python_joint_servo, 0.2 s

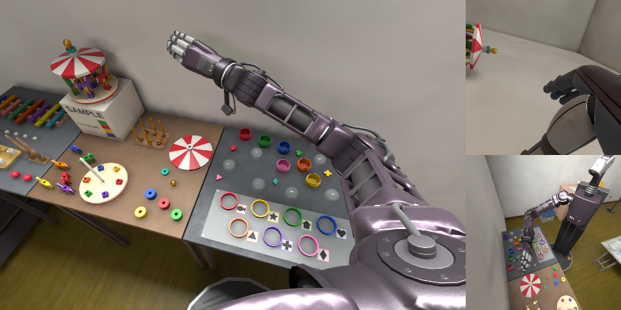R joints 46 41 -45 100 13 -14 -13, 650 -107 374, 97 0 -23, 11 86 50, 81, tips 13 -10 103, 18 89 104, 3 90 105, -11 90 102, -24 88 86. Torso joints 717. Base. Head -20 54. Camera 120 -27 678, 55 -20 -81, -34 -94 0
arm.servo_j([0.804, 0.708, -0.783, 1.739, 0.225, -0.237, -0.222])
arm.gripper.move(0.081)
arm.move_thumb(0.013, -0.010, 0.103)
arm.move_index(0.018, 0.089, 0.104)
arm.move_middle(0.003, 0.090, 0.105)
arm.move_ring(-0.011, 0.090, 0.102)
arm.move_little(-0.024, 0.088, 0.086)
torso.move(0.717)
base.move(0.000, 0.000, 0.000)
head.move(-0.352, 0.949)

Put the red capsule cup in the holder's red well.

arm.servo_j([0.676, 0.608, -0.571, 1.696, 0.359, -0.534, 0.053])
head.move(-0.350, 0.947)
